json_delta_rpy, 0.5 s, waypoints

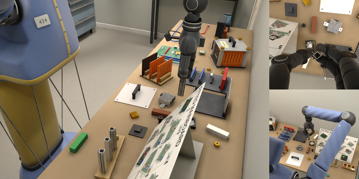R 739 -20 216, -1 -1 -100, -6 100 -1, 5, tips 0 -13 176, 15 14 177, -15 14 178. Base. Camera 837 -772 662, -30 76 -57, 93 37 1

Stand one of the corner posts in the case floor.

{"arm": {"position": {"x": 123.4, "y": 148.5, "z": 21.9}, "rotation": {"roll": 0.6, "pitch": -0.4, "yaw": -34.4}, "grip": 0.00, "thumb": {"thumb_x": 0.0, "thumb_y": 9.5, "thumb_z": -4.8}, "index": {"index_x": 0.0, "index_y": -7.1, "index_z": -3.0}, "middle": {"middle_x": 0.0, "middle_y": -8.6, "middle_z": -3.1}}}
